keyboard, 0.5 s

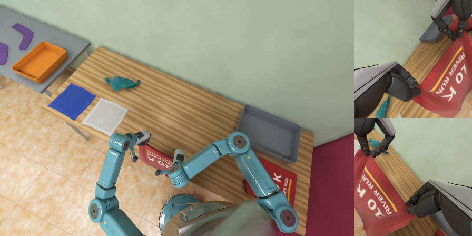R 73 919 206, 0 100 0, 24 0 97, 0, tips 13 37 125, 22 50 125, 4 51 126. L -99 918 297, 0 100 -1, -67 -1 -74, 0, tips 16 -36 124, 21 -51 126, 7 -51 125. Base. Camera 1296, 7 90 44, 100 -8 0

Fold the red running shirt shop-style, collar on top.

B 20 59 -14.5
